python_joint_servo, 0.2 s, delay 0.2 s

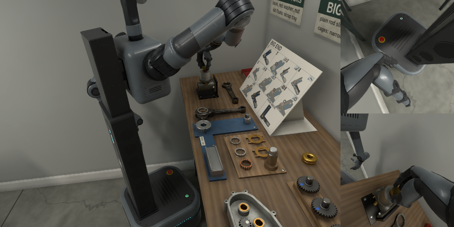R joints 127 68 -130 122 -21 36 108, 390 -12 1022, -1 -1 -100, -12 99 -1, 23, tips 17 26 123, 25 66 125, 6 65 124, -13 40 65. L joints -49 17 -18 88 29 -51 -26, -62 238 469, -75 -5 -66, -62 42 67, 96, tips 17 13 122, 29 -106 123, 6 -107 125, -18 -107 121. Torso joints 620. Base. Camera -265 -980 1501, 34 77 -54, 88 -46 -12
right.servo_j([2.224, 1.188, -2.263, 2.123, -0.374, 0.620, 1.883])
right.gripper.move(0.023)
right.move_thumb(0.017, 0.026, 0.123)
right.move_index(0.025, 0.066, 0.125)
right.move_middle(0.006, 0.065, 0.124)
right.move_ring(-0.013, 0.040, 0.065)
left.servo_j([-0.860, 0.288, -0.319, 1.541, 0.500, -0.894, -0.454])
left.gripper.move(0.096)
left.move_thumb(0.017, 0.013, 0.122)
left.move_index(0.029, -0.106, 0.123)
left.move_middle(0.006, -0.107, 0.125)
left.move_ring(-0.018, -0.107, 0.121)
torso.move(0.620)
base.move(0.000, 0.000, 0.000)

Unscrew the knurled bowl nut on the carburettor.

right.servo_j([2.116, 1.120, -2.151, 2.004, -0.353, 0.833, 1.634])
right.gripper.move(0.007)
right.move_thumb(0.019, 0.050, 0.116)
right.move_index(0.024, 0.053, 0.121)
right.move_middle(0.006, 0.054, 0.120)
right.move_ring(-0.013, 0.040, 0.062)
left.servo_j([-0.859, 0.289, -0.319, 1.541, 0.501, -0.895, -0.455])
